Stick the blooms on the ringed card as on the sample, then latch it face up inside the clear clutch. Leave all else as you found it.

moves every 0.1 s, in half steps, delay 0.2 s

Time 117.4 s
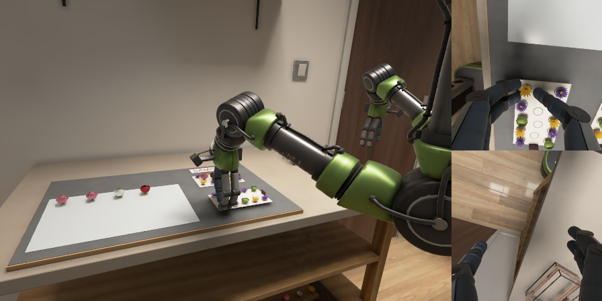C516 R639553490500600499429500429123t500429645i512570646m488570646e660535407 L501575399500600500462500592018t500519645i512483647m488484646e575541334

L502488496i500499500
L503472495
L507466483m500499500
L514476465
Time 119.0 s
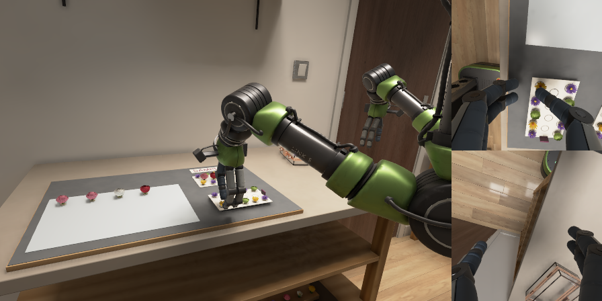C516 R639553490500600499429500429123t500429645i512570646m488570646e659535407 L503569393500600500462500592024t500522645i512480647m488480646e578541332

L362496537500508500500
L360496536500508500500
L362496537500508500500
L363494536499508502500
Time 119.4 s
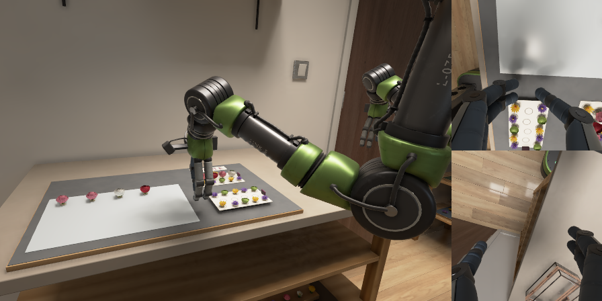C516 R639554490500600499429500429123t500429645i512570646m488570646e660535407 L483568399500600500466500594024t500522645i512480647m488480646e560541343

L363494536501510503500
L363496536501510503500
L373496534502508501500
L394496529502506501500
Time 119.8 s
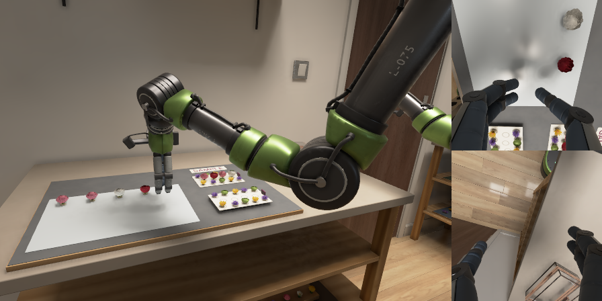C516 R639553490500600499429500429123t500429645i512570646m488570646e660535407 L459568406501600499470501596024t500522645i512480647m488480646e539535352

L425496521
L460496511501502503500
hold
hold
